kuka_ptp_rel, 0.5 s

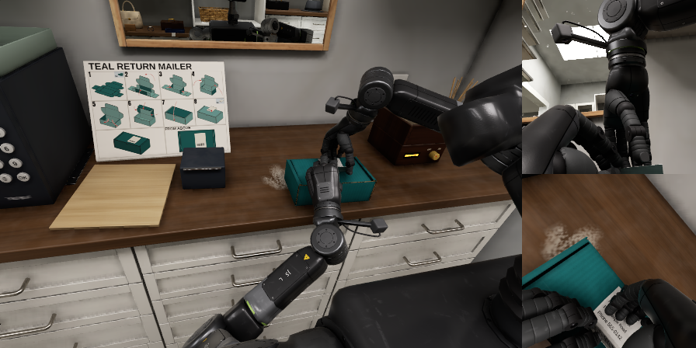R joints 107 31 -82 90 86 -92 48, 521 -106 98, -32 -7 -94, 92 19 -33, 70, tips 15 3 124, 21 87 125, 4 89 125, -12 91 122, -27 92 108. L joints 37 9 -57 115 -57 -50 92, 508 -84 100, 83 -51 -24, -40 -23 -89, 0, tips 12 -40 124, 21 -51 124, 4 -56 125, -12 -49 122, -27 -51 109. Torso joints 214. Base. Camera -16 250 485, 79 -21 -58, -22 -97 6

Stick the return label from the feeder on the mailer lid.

R: GRIP(79.3)
R: SET_index({index_x 0.0, index_y 3.1, index_z -0.2})
R: SET_middle({middle_x -0.2, middle_y 1.4, middle_z 0.6})
L: PTP_REL {A1 -1.56, A2 1.22, A3 -0.25, A4 3.73, A5 0.41, A6 -1.16, A7 -1.92}
L: GRIP(12.9)
L: SET_thumb({thumb_x 1.3, thumb_y 7.9, thumb_z 0.8})
L: SET_index({index_x 0.0, index_y -8.3, index_z 0.8})
L: SET_middle({middle_x 0.0, middle_y -5.3, middle_z 0.5})
L: SET_ring({ring_x 0.0, ring_y -12.2, ring_z 0.4})
L: SET_little({little_x 0.0, little_y -10.9, little_z 0.0})
